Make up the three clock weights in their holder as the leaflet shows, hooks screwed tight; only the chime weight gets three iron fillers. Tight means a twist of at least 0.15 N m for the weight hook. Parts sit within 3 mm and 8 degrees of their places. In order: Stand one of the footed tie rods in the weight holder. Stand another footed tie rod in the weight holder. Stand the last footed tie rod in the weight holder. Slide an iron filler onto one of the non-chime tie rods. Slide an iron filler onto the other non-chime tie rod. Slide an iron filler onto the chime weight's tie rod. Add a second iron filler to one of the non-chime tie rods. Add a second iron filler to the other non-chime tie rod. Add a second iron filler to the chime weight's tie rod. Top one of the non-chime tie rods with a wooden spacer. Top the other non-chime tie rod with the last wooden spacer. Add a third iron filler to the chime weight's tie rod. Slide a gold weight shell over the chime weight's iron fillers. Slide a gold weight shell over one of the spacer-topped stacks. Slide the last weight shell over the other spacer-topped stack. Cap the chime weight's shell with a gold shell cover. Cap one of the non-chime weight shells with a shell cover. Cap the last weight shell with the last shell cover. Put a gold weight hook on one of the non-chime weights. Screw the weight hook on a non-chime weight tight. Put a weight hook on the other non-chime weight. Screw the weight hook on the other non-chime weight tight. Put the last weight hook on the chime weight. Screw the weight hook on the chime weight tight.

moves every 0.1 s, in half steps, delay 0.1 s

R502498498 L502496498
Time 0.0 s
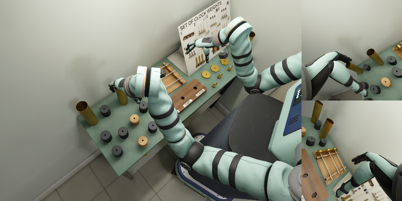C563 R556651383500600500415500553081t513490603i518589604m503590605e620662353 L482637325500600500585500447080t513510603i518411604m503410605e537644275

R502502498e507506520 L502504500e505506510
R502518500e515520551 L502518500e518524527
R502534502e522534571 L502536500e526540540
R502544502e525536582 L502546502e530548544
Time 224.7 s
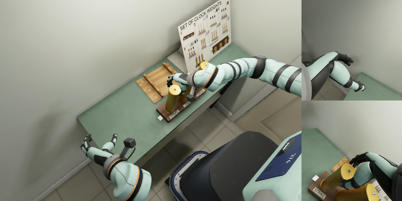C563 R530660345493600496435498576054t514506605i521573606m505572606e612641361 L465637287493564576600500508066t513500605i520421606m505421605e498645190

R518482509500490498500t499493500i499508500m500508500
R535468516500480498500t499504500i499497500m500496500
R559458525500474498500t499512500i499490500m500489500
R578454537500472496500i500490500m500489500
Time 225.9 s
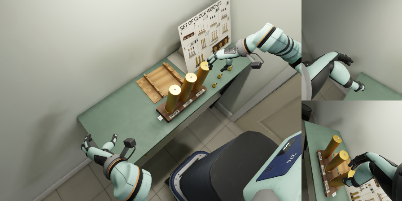C563 R577649365500600496403501525033t513517604i520562605m505562605e665639367 L465637287493564577600500508066t513500605i520421606m505421605e498645190

R568560540500466498500e563548450
R558570541502466500500i500501500
R548578543502466500500
R540582542502466500500
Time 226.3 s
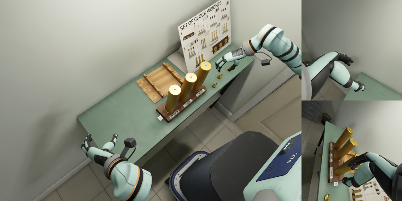C563 R590664374501600497400500498034t513516604i520563606m505563605e676650356 L465637287493564577600500508066t513500605i520421606m505421605e498645190

R534586538502468500500e500542466
R530588534504468500500e488542469
R524592529504466500500e481536477
R519592523504468500500e475530483
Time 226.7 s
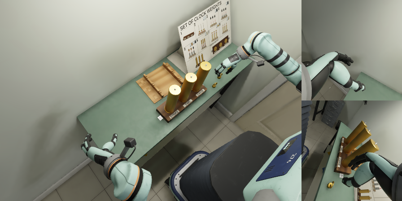C563 R597685383500600498404500473034t513516604i520563605m505563605e674658349 L465637287493564576600500508066t513500605i520421606m505421605e498645190

R511584515504472500500e473526486
R506570506504476500500e473520490
R502538500502486500500
R500508498
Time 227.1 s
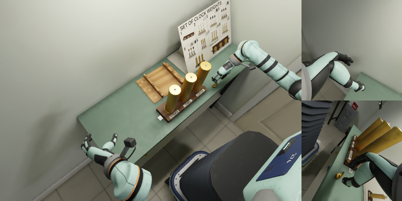C563 R598700385499600499410499456034t513516604i520563605m505563605e669663347 L465637287493564576600500508066t513500605i520421606m505421605e498645190

R502498498
hold
R502500500
R500518500
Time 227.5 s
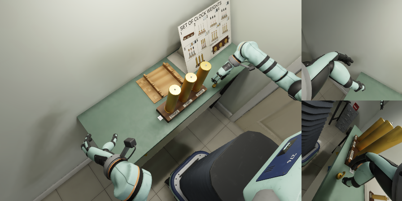C563 R598700385500600500410499456034t513516604i520563605m505563605e669663347 L465637287493564576600500508066t513500605i520421606m505421605e498645190

R500536500
R500544498500502500500
R502544498502504498500t500502500i500497500m500497500
R502536498t500508500i500491500m500491500
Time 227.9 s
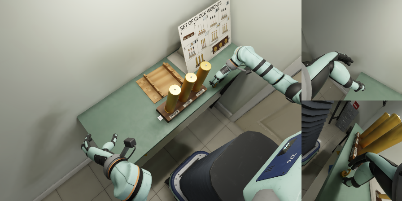C563 R598710385500600500409500458034t513516604i520562605m505562605e667666344 L465637287493564576600500508066t513500605i520421606m505421605e498645190

R500524500t500511500i500488500m500488500
R500512498t500511500i500489500m500489500
Rt500506501i500494500m500494500
Rt500501499i500497499m500498499
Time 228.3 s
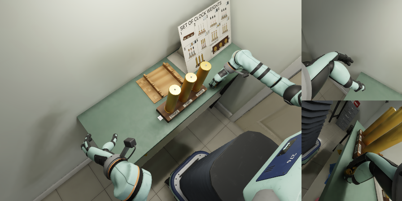C563 R598714385500600500409500458014t513525605i520552606m505552606e665667343 L465637287493564576600500508066t513500605i520421606m505421605e498645190

Rt501512495i499493497m500494496
R502498500t502522490i498489495m499489494
Rt503525489i498489495m499489494
Rt503524490i498488496m499488495
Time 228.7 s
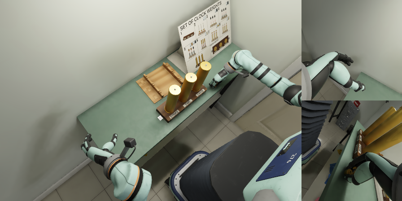C563 R598714385500600500409501458011t513527603i520550605m505551605e665667343 L465637287493564576600500508066t513500605i520421606m505421605e498645190

Rt502516494i498492497m500491496
Rt501515495
hold
hold
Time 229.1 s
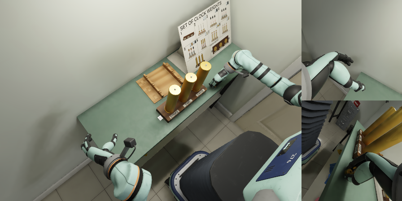C563 R598714385500600500409501458012t513527604i520550605m505551605e665667343 L465637287493564576600500508066t513500605i520421606m505421605e498645190

hold
hold
R500496500
hold
hold
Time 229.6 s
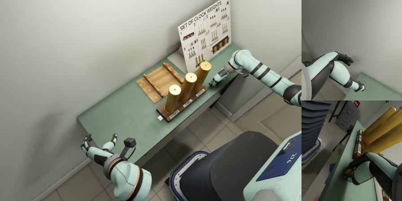C563 R598714385500600500409501458012t513526604i519550605m505551605e665667343 L465637287493564576600500508066t513500605i520421606m505421605e498645190

R495466488500502502500
R489432475502506502500e520496497
R482418459504512502500t501518493
R473414446504514502500t502521492i499490497m500490496
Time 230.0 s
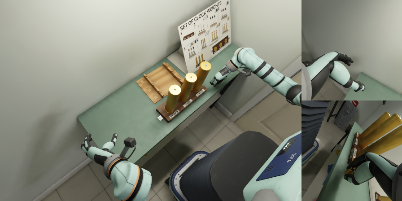C563 R596704382500600502408500461012t513526604i519550605m505551605e668666343 L465637287493564576600500508066t513500605i520421606m505421605e498645190

R467416438504516502500t502523491i498489496m499488495
R464418436504518502500t502524490m499487494e504496502
R460420436502518502500e492498508
R458424433502518504500i498488495
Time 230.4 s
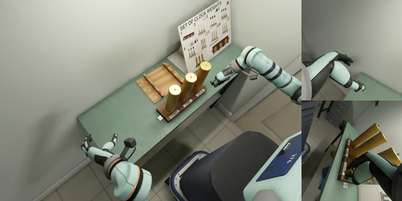C563 R587684367499600506403501476011t513527604i519550605m504551605e671665343 L465637287493564576600500508066t513500605i520421606m505421605e498645190

R454426435502518504500
R450428437502518502500e454488535
R443430443500518502500e436486540
R435432448498520504500e419480543
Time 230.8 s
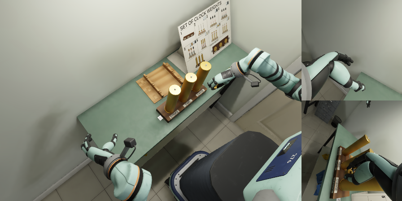C563 R577670354499600509401500488011t513527604i519550605m504551605e665663348 L465637287493564576600500508066t513500605i520421606m505421605e498645190

R426438456498522504500e405474543
R418444465496524504500e394470536
R411450479494526502500e388468526
R404458491494528502500e389466512
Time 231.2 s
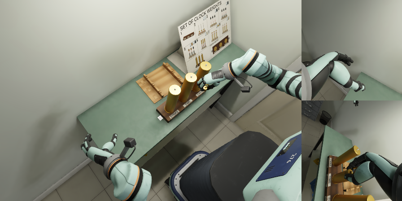C563 R559658346498600507400498506011t513527604i519550605m504551605e644657358 L465637287493564576600500508066t513500605i520421606m505421605e498645190

R402466498494530502500e396468500
R403472507492528502500e404472491
R413482511494524504500
R431492514498518504500
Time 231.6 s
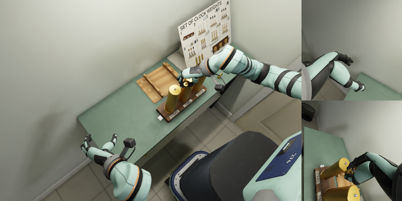C563 R537651346500600502404499527011t513527604i519550605m504551605e620649359 L465637287493564576600500508066t513500605i520421606m505421605e498645190

R463496510498510502500
hold
Rt501520492i499490497m500489495
Rt501516495i500493498m500491496
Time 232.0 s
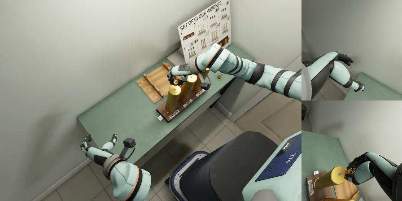C563 R530651348499600501406499533011t513527604i519550605m504551605e612646357 L465637287493564576600500508066t513500605i520421606m505421605e498645190

hold
hold
hold
R504498500
hold
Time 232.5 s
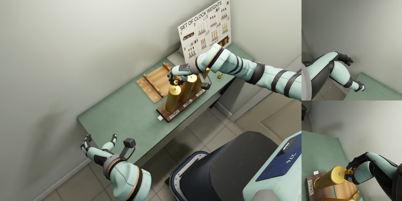C563 R530651348499600501406499533011t512526604i520550605m504551605e613647357 L465637287493564576600500508066t513500605i520421606m505421605e498645190

R504498500
hold
hold
R503498490
R503500482
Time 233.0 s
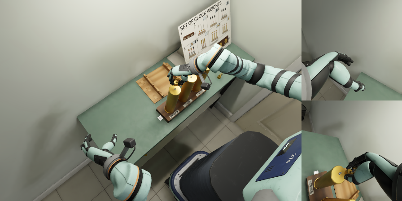C563 R530651347499600501406499533011t512526604i520550605m504551605e613647357 L465637287493564576600500508066t513500605i520421606m505421605e498645190

R503504484
R503508490
R504508494
R504510498
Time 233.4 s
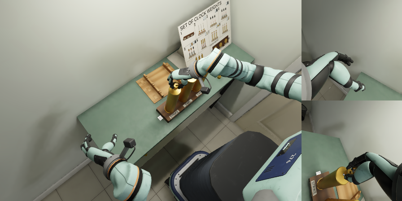C563 R530653345499600501406499533011t512526604i520550605m504551605e613648356 L465637287493564577600500508066t513500605i520421606m505421605e498645190

R504510500
R504510498
hold
Rt502519493i498491497m500489495
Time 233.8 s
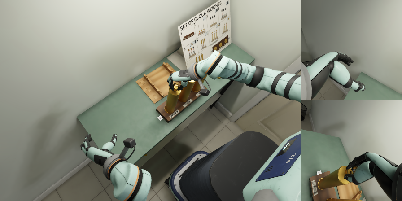C563 R530656344499600501406499533011t512527604i521550605m504551605e614650355 L465637287493564576600500508066t513500605i520421606m505421605e498645190

Rt502521491i497489496m500488494
R504498500t502524489i497488495m500487493
Rt502523490
hold
R504496500500502500500m500487494
R504496500500512500500
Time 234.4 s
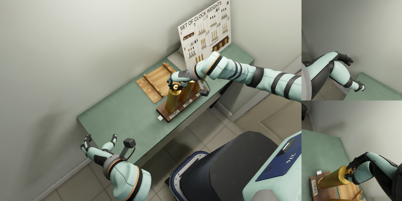C563 R530656345499600501406499534011t513527604i520550605m505551605e614650355 L465637287493564577600500508066t513500605i520421606m505421605e498645190

R504496500498526498500t502522491i498489495
R502496500498544498500
R502496500500560500500
R504496500500566500500e461498474
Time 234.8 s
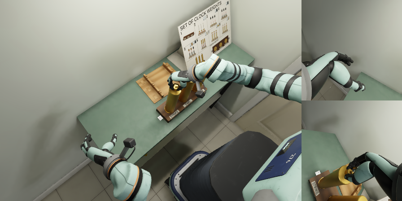C563 R530656345500600500414500552011t512527604i520549605m506551605e611650354 L465637287493564576600500508066t513500605i520421606m505421605e498645190

R504496500500562500500t502516494i499492497m499490496e465484486
R502496500502538500500t501506499i500497500m500497499e478482499
Rt500499500i500501500m500501500
R506496500500502500500t500499500i499501500m500501500
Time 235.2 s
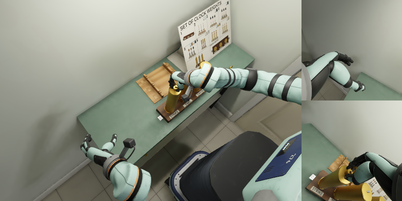C563 R530656345500600500443500582012t512526604i520550605m506552605e604648351 L465637287493564577600500508066t513500605i520421606m505421605e498645190

Rt500499500i499502500m500502500
R504498498t500498500i500502500m500502500
Rt500495500i500505500m500506500
Rt500495500i500507500
